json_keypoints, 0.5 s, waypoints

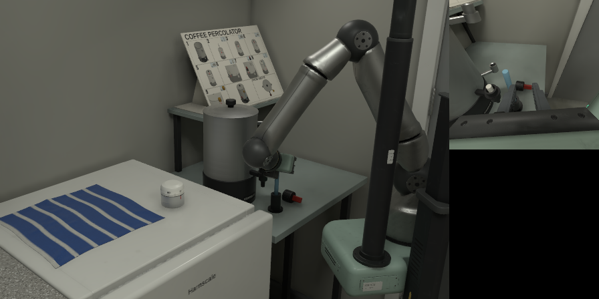R 247 290 163, 70 -53 -48, -59 -81 3, 31. Base. Camera -1017 660 686, 93 -14 -34, -15 -99 1
{"arm": {"points": [163.1, 352.7, 220.7, 261.9, 310.1, 161.8, 232.0, 269.1, 163.3]}, "base": [0.0, 0.0, 0.000]}

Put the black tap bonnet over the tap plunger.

{"arm": {"points": [221.4, 327.2, 248.2, 273.0, 262.5, 157.6, 227.1, 240.8, 161.3]}}
